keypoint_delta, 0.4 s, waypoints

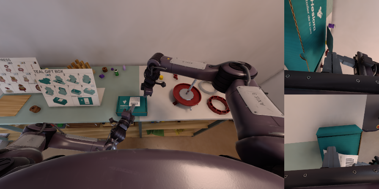R 20 559 389, -18 98 -1, 1 0 -100, 0. L -60 580 315, 34 17 93, 0 -98 18, 0. Base. Head 0 54. Camera 698, 0 81 58, 100 0 0

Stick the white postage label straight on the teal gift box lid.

R432523485500499505501499496 L498507500497534495497524493 B500500500 E499500
